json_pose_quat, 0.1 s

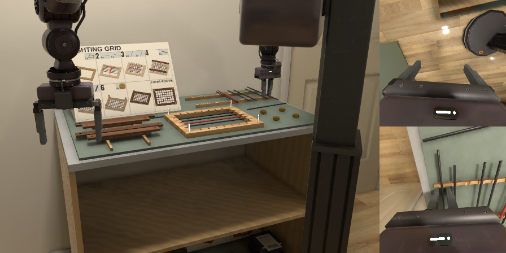R 193 -744 33, 0 0 -100, 73 68 0, 19. L 449 328 162, 0 0 -100, -88 -47 0, 110. Base. Camera -87 990 463, 34 -88 -32, -94 -35 0
{"right": {"position": [0.193, -0.744, 0.033], "rotation": [0.003, -0.401, -0.916, -0.001], "gripper": 0.019}, "left": {"position": [0.449, 0.328, 0.162], "rotation": [0.000, -0.856, 0.517, 0.001], "gripper": 0.110}, "base": [0.000, 0.000, 0.000]}

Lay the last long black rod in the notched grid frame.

{"right": {"rotation": [0.003, -0.402, -0.915, -0.001], "gripper": 0.000}, "left": {"position": [0.450, 0.328, 0.162]}}
